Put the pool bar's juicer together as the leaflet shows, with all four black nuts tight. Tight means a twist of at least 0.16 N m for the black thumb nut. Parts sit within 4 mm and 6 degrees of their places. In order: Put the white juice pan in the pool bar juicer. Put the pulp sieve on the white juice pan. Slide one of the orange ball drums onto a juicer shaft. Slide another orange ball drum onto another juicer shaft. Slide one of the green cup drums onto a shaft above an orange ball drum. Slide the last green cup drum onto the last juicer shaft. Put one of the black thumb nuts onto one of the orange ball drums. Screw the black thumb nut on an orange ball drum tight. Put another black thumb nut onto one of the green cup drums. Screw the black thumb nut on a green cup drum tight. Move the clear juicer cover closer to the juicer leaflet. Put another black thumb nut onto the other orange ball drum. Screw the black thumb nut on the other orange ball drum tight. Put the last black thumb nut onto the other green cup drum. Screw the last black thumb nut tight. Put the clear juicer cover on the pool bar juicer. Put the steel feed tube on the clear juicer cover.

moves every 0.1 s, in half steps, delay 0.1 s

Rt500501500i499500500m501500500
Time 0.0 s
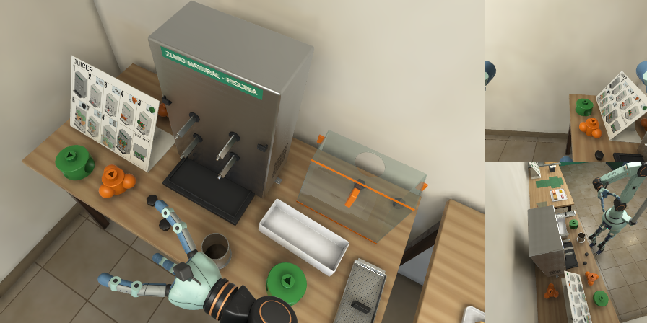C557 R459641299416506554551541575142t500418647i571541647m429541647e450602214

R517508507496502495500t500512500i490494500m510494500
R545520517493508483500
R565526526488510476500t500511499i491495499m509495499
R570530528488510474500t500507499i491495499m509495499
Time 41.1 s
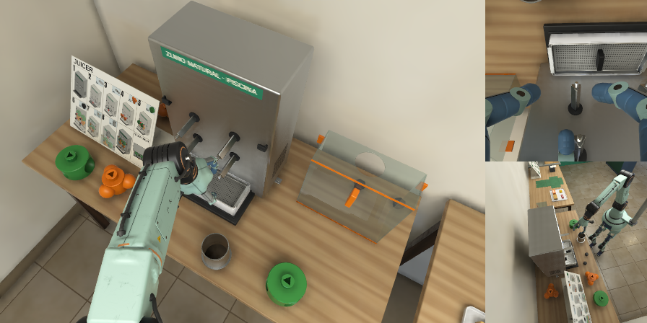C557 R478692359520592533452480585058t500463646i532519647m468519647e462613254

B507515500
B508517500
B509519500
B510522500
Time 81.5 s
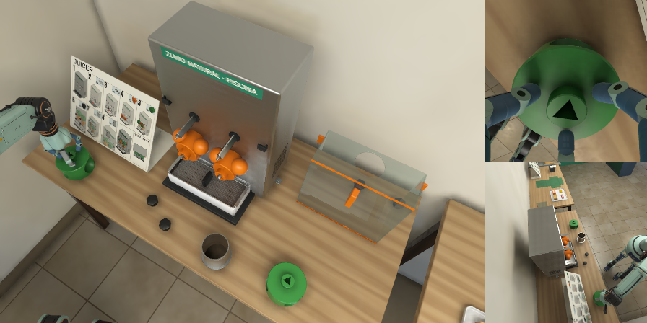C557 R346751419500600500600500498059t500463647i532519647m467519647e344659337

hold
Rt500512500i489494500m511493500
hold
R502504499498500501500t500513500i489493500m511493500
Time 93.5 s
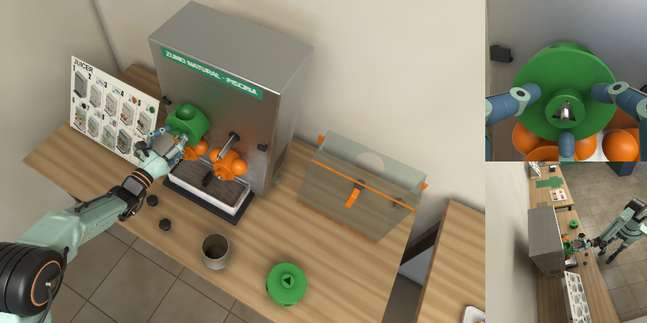C557 R456694398552497585580535452060t500463646i532518646m465521647e413634283

hold
hold
R481482471497498503500
R470464445494496505500
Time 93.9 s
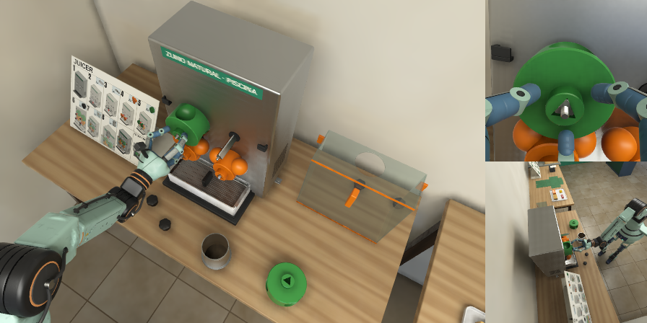C557 R454693395552499586580535452058t500463646i532518646m467519647e412631281

R489448446488494507500
R518448459479492512500
R544480456472496513500
R556512446469500513500
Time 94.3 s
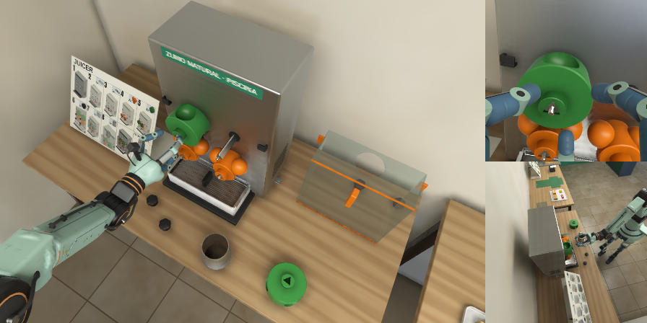C557 R455684386548511587580535452058t500463646i532518646m468519647e411621269

R562530441466502512500
R565534441467504514500
R568534438467504514500
R569536436466506515500
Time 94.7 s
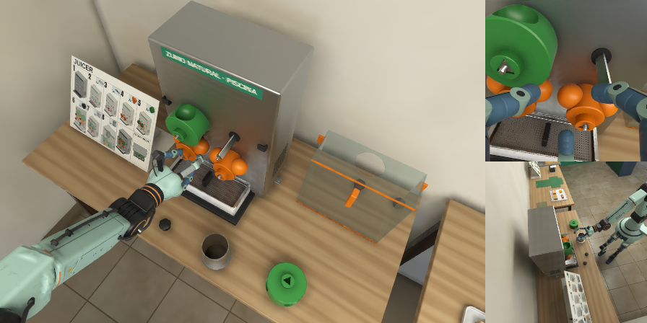C557 R469692373546536581576530443058t500463646i532518646m468519647e414615260

R569536436466506515500
R568536438467506517500
R570536440469508515500
R567536440472508516500
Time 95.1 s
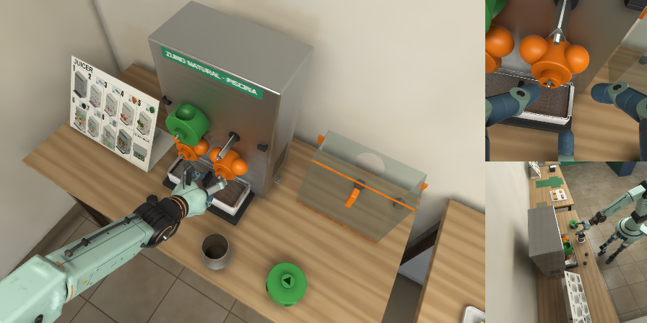C557 R483700359544560567571523433058t500463646i532518646m468519647e418613256

R570536437471506519500
R571536436471506519500
R573538435470508520500
R573538435470510520500
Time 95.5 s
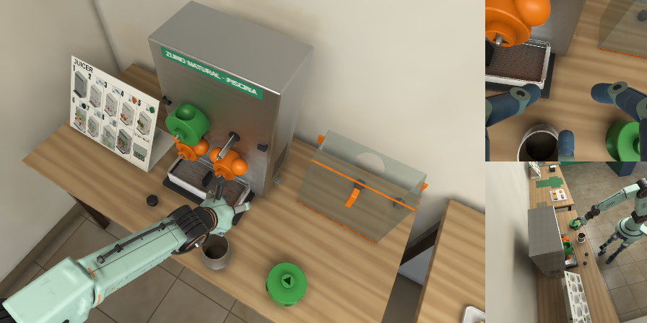C557 R498709345537578550565517426058t500463646i532518646m468519647e425615256

R573538435468510521500
R573540435469508523500
R574540436472508523500
R577540434472508523500
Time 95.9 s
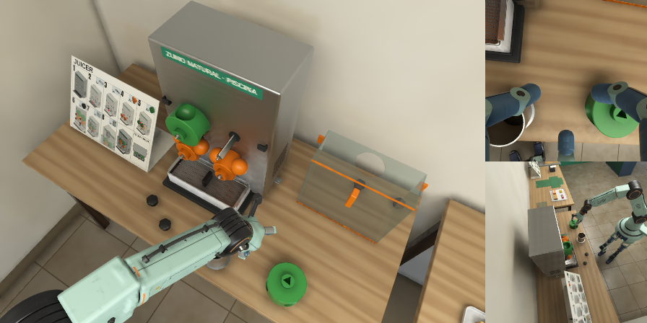C557 R514718330524593529558510419058t500463646i532518646m468519647e437622260

R577540434474508522500
R575542433474508522500
R571544436477508522500
R571546439480508519500
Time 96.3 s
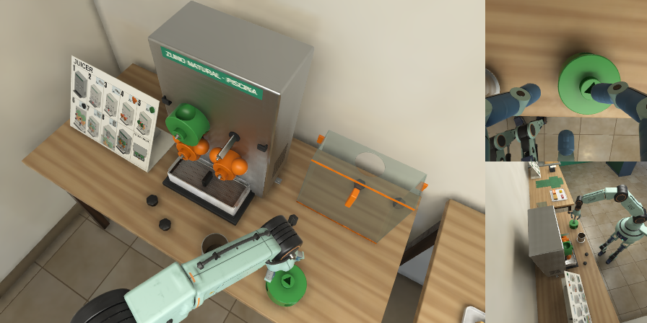C557 R531727315508599509552503415058t500463646i532518646m468519647e454636263

R550556456486506511500
R523568478492502506500
R506548495
R502520499
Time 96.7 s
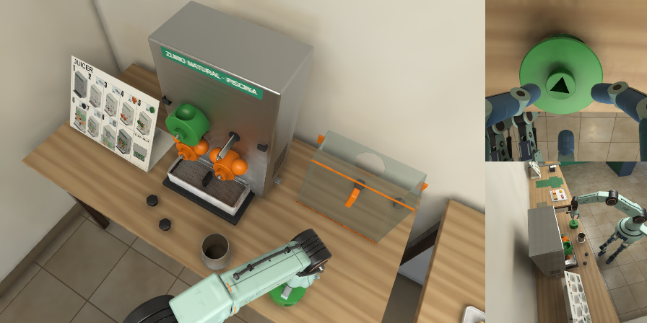C557 R539740307499600499549500413058t500463646i532518646m468519647e468652263

hold
hold
R494516508
R490534513502500499500
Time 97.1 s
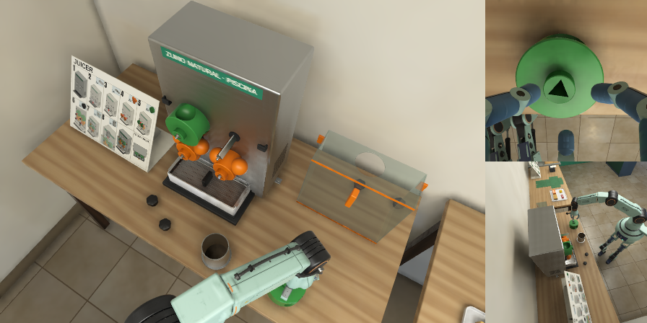C557 R539742307500600500549500413058t500463646i532518646m468519647e468653264

R492536509
R497530503
R500528500
R500526500
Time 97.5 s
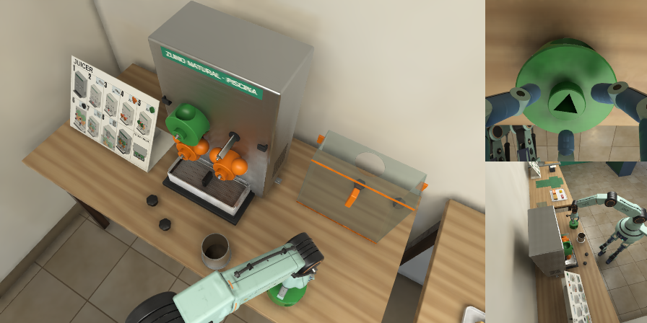C557 R538749308500600500549500413058t500463646i532518646m468519647e468655265

R500514500
R500504500
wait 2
Rm501500500
Rt500505500i495498500m505497500
Rt500511500i490495500m511494500
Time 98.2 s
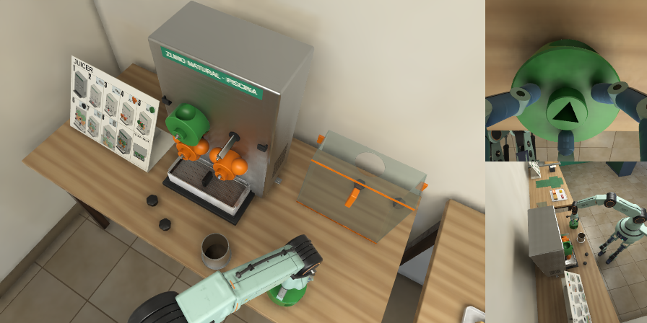C557 R538752308500600500549500413058t500463646i532518646m468519647e469656266

Rt500511500
Rt500511500i491494500m510494500
Rt500509497i488493496m513493495
Rt500518492i476486487m523487487
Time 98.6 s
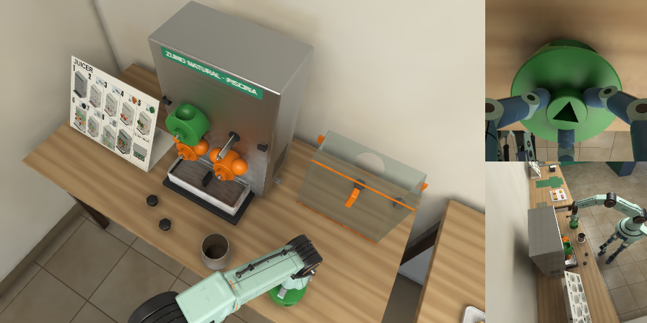C557 R538752309500600500549500413037t500474647i523514647m477513647e469656266

Rt500526485i467481477m532482477
Rt500523488i471483481m528484481
Rt500517492i478487487m521488488
Ri478487488
hold
R498492501
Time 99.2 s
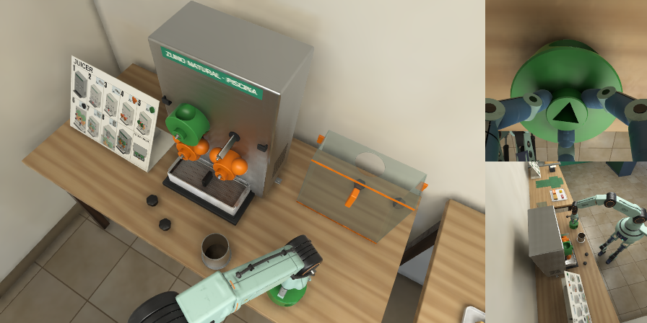C557 R538752309500600500549500413033t500476646i522513646m479512646e469656266

R497456503502500499500
R489416506503500497500t500518491i476486486m523487486
R470402514507500489500t500521490i473484484m526485484
R454414525513500481500t500523488i470482481m529483481
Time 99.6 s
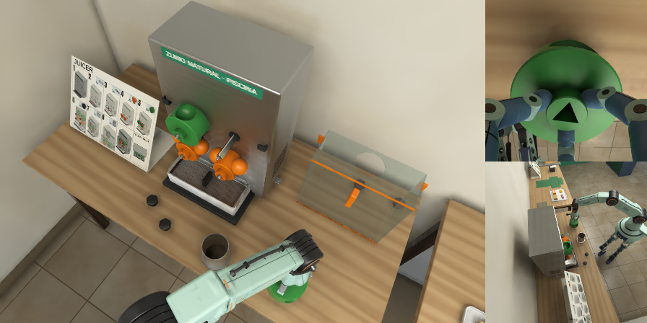C557 R536740310502600502549501413033t500476646i522513646m479512646e466651264

R443430532516498476500t500524487i469482479m530483480
R437442534520498473500
R437450534522498474500
R439450533522496474500
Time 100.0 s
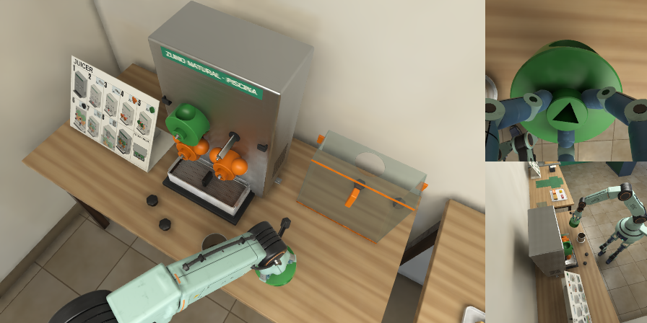C557 R524725317521596516550503414033t500476645i521513646m479512646e449630261

R440452531522494474500
R440454531524494475500
R440456531525496477500
R443456532526496478500
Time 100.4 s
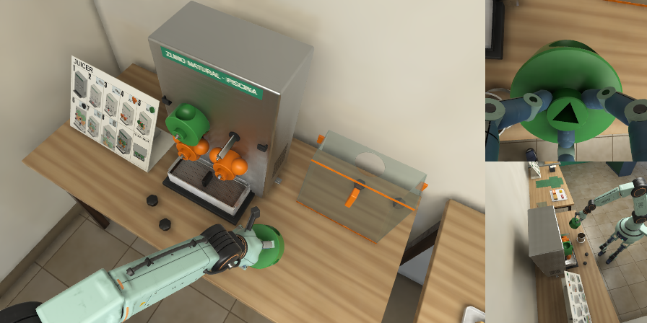C557 R512715325539586533554508416033t500476645i521513646m479512646e432617255

R447458531526494478500
R446458532528492477500
R446458529526494478500
R445458530527492480500
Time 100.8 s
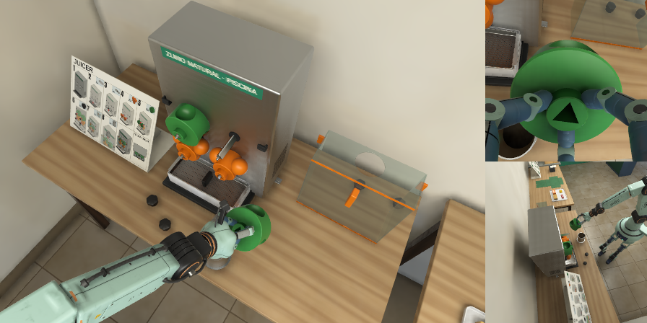C557 R500705332550570551560515421033t500476645i521513646m479512646e421611249

R444458533530492480500
R444460533530492483500
R447460531531490485500
R447458531531490485500i470480479
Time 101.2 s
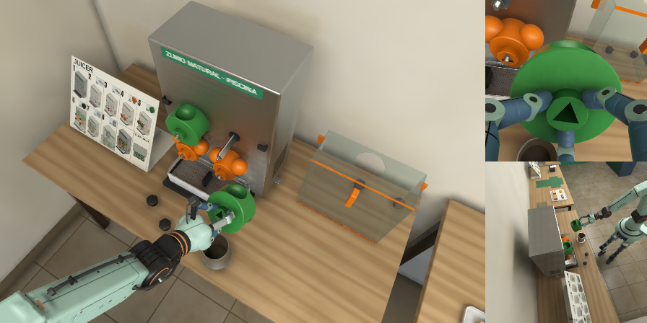C557 R488695339556549567566522429033t500476645i521513646m479512646e414608244

R447458530531490485500
R449460532531490485500
R450464531531490487500
R453474528531492487500
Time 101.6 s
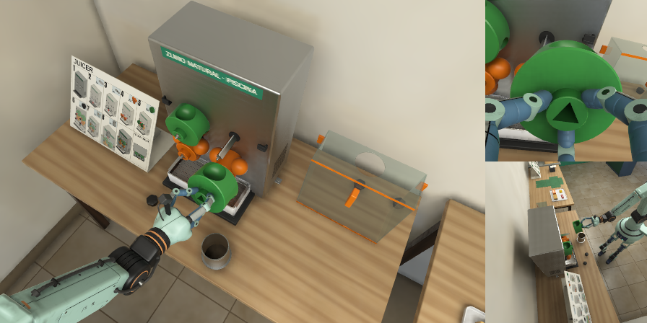C557 R475685347554522581575531442033t500476645i522513646m479512646e411607244

R464510525531494487500
R475548520527496488500
R496558527519496492500
R514548530512498495500
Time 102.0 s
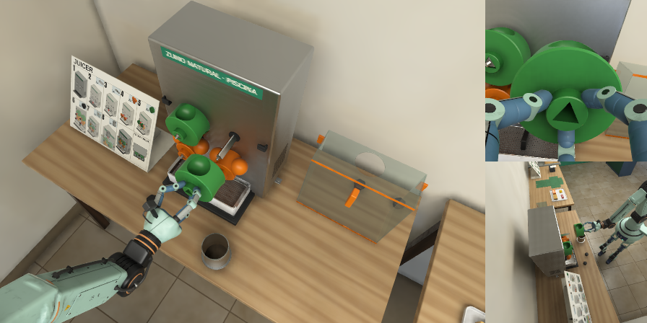C557 R469690351553504585579535449033t500476645i522513646m479512645e414612254

R514528520506500498500
R505508506
hold
hold
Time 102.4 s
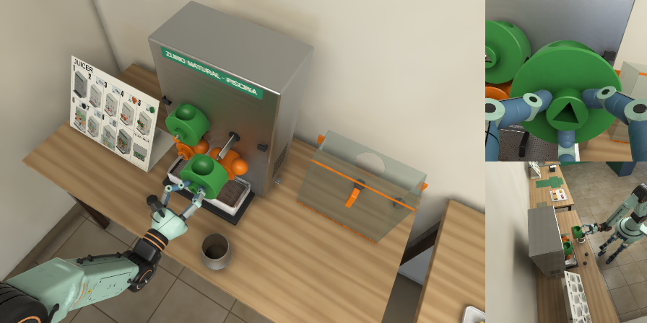C557 R471695355552500585580536451033t500476645i522513646m479512645e419619264

R510496518502502499500
R518496532503502497500
R518498532
R516496526
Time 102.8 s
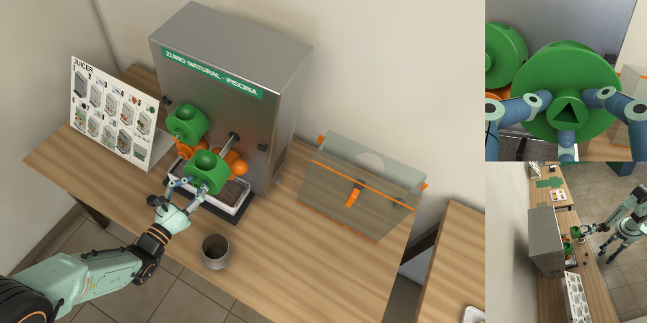C557 R474694359553498585579535451033t500476645i522513646m479512645e420620266

R513496523502500499500
R512498521
R512498518
R511498517
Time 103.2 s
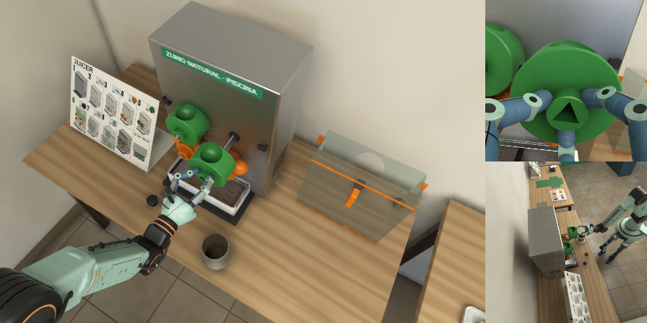C557 R477694364553498585580535451033t500476645i522513646m479512645e421622268

R506498511
R503498503
hold
hold
R512498521
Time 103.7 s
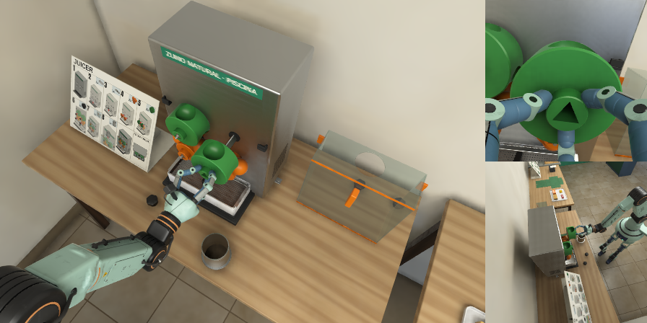C557 R478694366553498585580535451033t500476645i522513646m479512645e422623269

R527498542
R532498551
R529496548
R525496539
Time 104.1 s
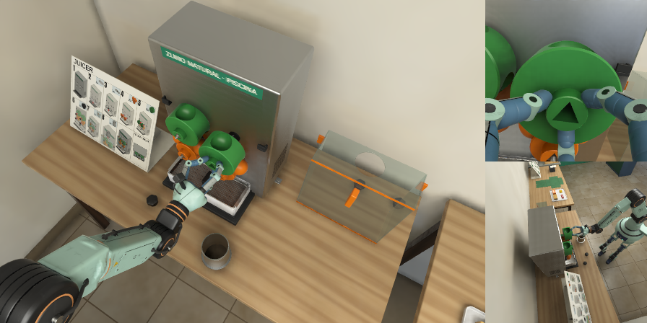C557 R485694377553498585579535451033t500476645i522513646m479512645e425628274

R518496532
R513496523
R510496515
R505496509
